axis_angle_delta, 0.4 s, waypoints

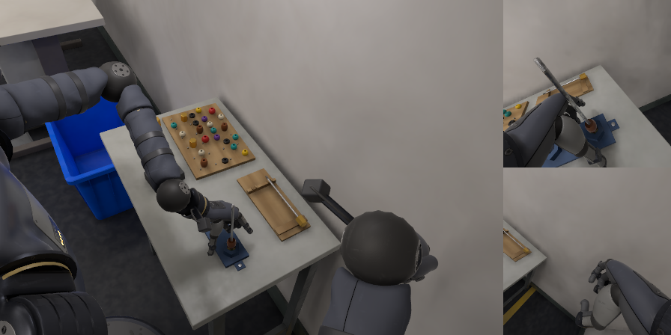R 478 -391 385, 0 0 -100, 100 0 0, 21, tips 16 22 106, 17 73 107, 6 44 74, -10 40 66, -22 39 59. L 459 -64 57, 0 -28 -96, -100 8 -2, 71, tips 15 12 123, 15 -105 124, 6 -44 74, -10 -41 63, -21 -39 58. Base. Camera 143 -465 895, 45 50 -74, 78 -62 6

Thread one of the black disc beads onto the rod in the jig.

right position: 0.0 0.0 0.0; gripper: 2.1; thumb: 0.0 0.1 0.0; index: 0.1 0.0 0.0; middle: 0.0 0.0 -0.1; ring: 0.0 0.0 -0.1; little: 0.1 -0.1 0.0
left position: 0.0 0.4 1.0; gripper: 5.7; thumb: 0.0 -1.0 0.1; index: 0.0 1.0 0.1; middle: 0.0 0.0 0.1; ring: 0.0 0.1 0.4; little: 0.0 0.0 0.1
